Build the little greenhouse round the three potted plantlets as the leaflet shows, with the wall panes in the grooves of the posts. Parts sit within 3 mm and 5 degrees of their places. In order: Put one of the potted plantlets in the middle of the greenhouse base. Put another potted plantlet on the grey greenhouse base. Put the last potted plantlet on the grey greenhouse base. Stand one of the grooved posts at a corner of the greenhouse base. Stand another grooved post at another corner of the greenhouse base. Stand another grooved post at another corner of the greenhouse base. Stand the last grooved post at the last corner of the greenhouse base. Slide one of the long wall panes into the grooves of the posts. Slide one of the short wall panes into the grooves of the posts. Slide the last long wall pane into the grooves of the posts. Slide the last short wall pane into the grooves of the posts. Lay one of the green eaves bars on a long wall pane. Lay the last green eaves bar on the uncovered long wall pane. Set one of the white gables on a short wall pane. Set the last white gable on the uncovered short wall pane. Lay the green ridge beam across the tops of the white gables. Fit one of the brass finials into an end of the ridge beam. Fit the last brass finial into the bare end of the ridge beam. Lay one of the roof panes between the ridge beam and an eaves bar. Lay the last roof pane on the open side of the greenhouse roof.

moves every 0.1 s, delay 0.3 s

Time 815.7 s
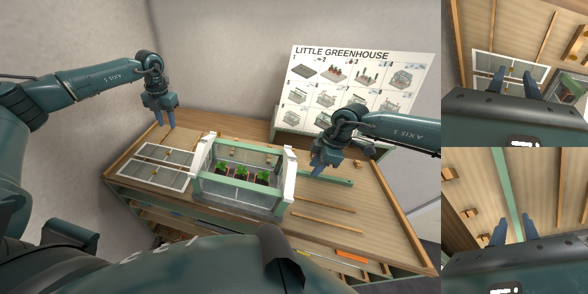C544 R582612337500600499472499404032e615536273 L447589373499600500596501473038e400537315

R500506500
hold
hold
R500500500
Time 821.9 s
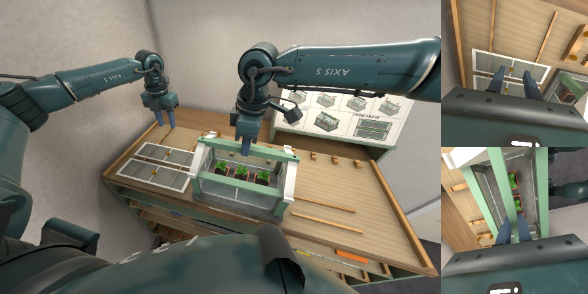C544 R517577327500600500472500404017e582515292 L447589373499600500596501473038e400537315

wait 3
R500489500 L512503503501500500494
R501478500500499500500 L526506508
R507475499500497500500 L542509512500500499500
R515479497500493500500 L552511515500500499500
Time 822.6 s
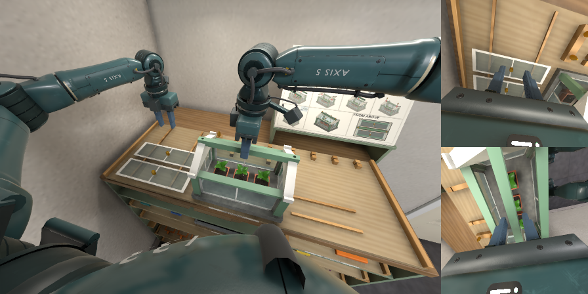C544 R517577327500600500472500404032e582515292 L447589373499600500596501473038e400537315

R527487494500486500500 L557513517501500499500
R540494491500480500500e534500483 L557513517502500499500
R548498489500475500500e540503478 L557513517502500498500
R553498488500473500500 L555512516
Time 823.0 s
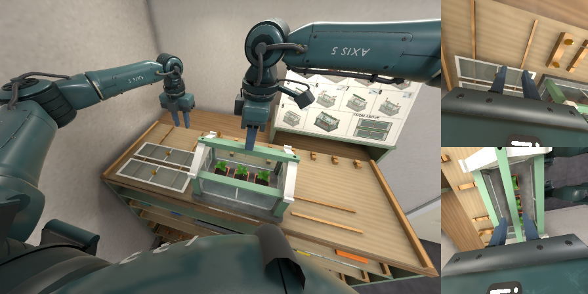C544 R520568327500600500478500403032e585512289 L463593378500600500596500473032e413539323

R554498487499472499500 L544510513
R554499487499472499500 L531507509
R554502487500472500500 L515504505501500499500
R554504488500472500500 L504501502
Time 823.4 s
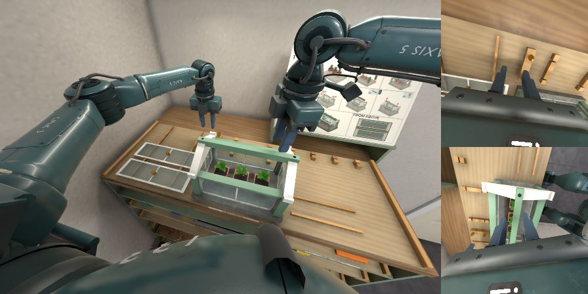C544 R540566322500600500512500401032e602513280 L487598385502600502596499473032e436541330

R554506488500472499500e528513465
R553508488499472499500e524512465
R553509488499472499500e522513464
R553511488500472500500e519515464
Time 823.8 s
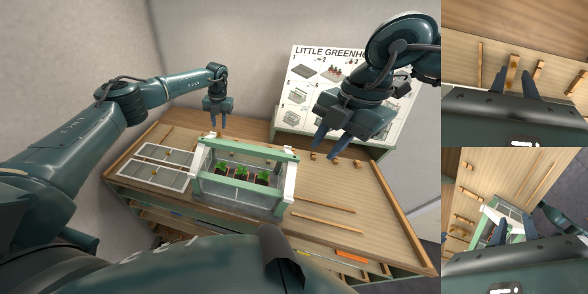C544 R563567317499600500552501414032e618520266 L496600388502600503596499473032e445542330

R552511488500472500500e515513466
R549511488500474499500
R539509491500479499500
R527506494499486500500
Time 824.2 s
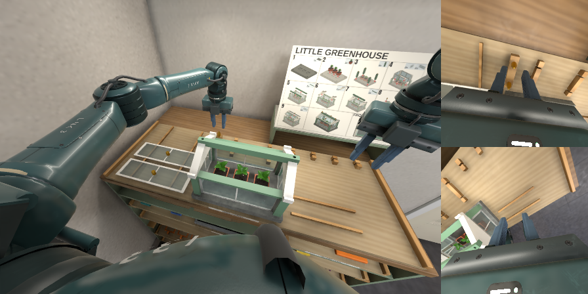C544 R586571311499600500582500443032e628525250 L496600388502600503596498473032e445542330

R514503497499493500500
R504501499500497499500
hold
hold
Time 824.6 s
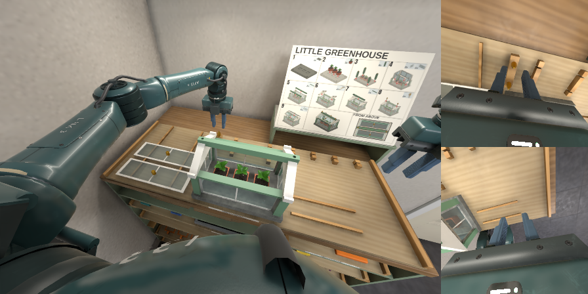C544 R604575307499600499596501471032e632530239 L496600388502600503596498473032e445542330

L501508500499500502500
L501515500498500503500
L500520500
L499521500499501501500
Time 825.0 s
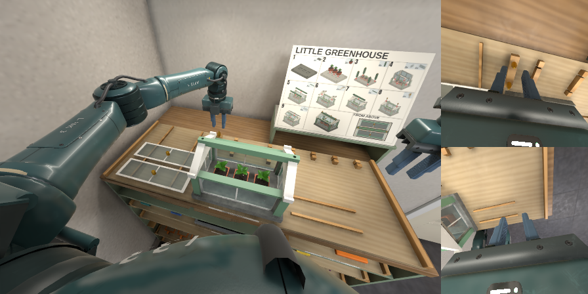C544 R605575307500600499596500473032e632530239 L496600388502600503596498473032e445542330

L499518500500500501500
L500514500
hold
L500502500
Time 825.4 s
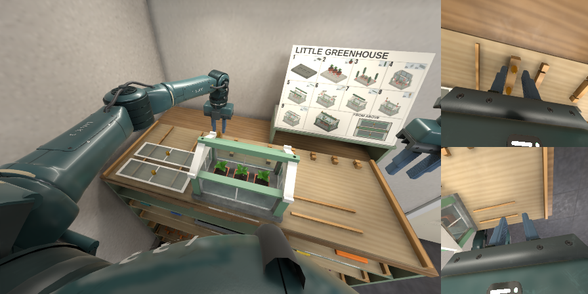C544 R605575307500600499596500473032e632530239 L496608388499600500596501472032e449546330

hold
hold
L500500500500500500468
hold
hold
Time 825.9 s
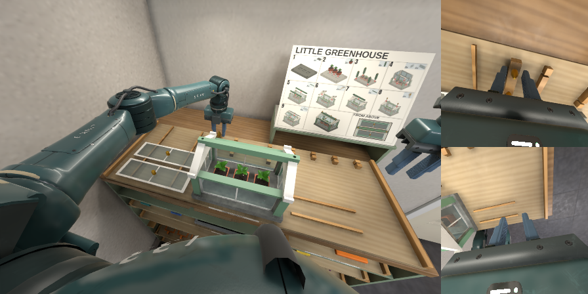C544 R605575307500600499596500473032e632530239 L496611388499600501596501473032e450548330

hold
hold
hold
hold
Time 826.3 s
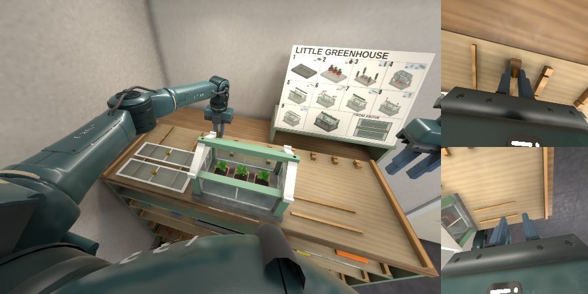C544 R605575307500600499596500473032e632530239 L496611388499600501596501473015e449548330

hold
L501488500
L500476500
L499465498500498500500
L498461493500494500500
L496458482500484500500
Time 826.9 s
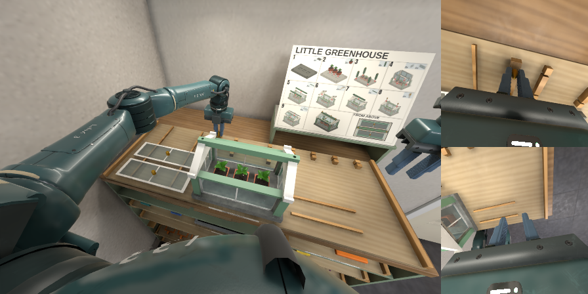C544 R605575307500600499596500473032e632530239 L496610388499600501596501473014e449547330

L494458470500474500500
L491458462499467500500
L490460458499464500500
L490462455499461500500
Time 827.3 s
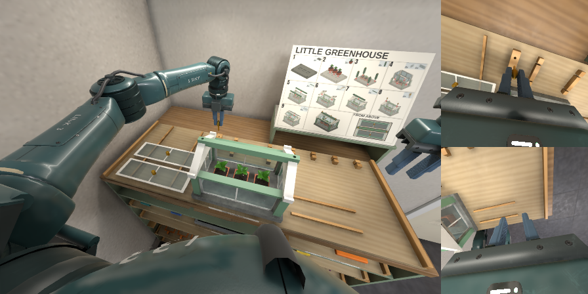C544 R605575307500600499596500473032e632530239 L495593384499600501599501484014e443539330

L489464453499459500500e471481491
L488468450499457500500
L488472449499456500500
L490475451499457499500
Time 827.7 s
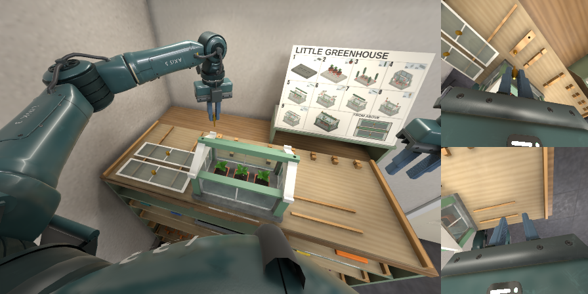C544 R605575307500600499596500473032e632530239 L492576367499600502593500536014e429531328

L491480456498461499500
L493491469498472500500
L496500482499484500500
L499503492499493500500
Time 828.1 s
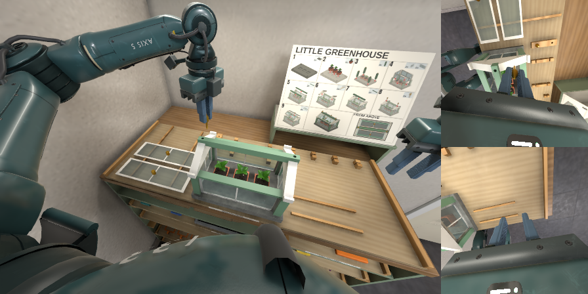C544 R605575307500600499596500473032e632530239 L487563346499600502553499585014e418524323

hold
hold
hold
L500503500
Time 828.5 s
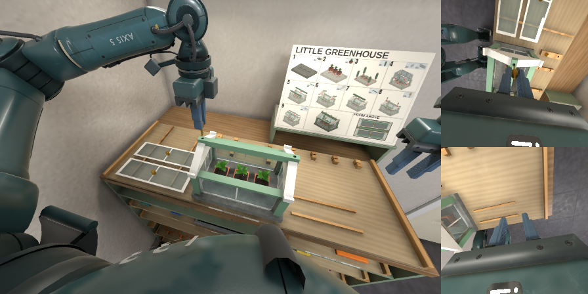C544 R605575307500600499596500473032e632530239 L485561336499600500528500596014e414523322

L500506500500500501500
L500507500
L500505500
L500505500
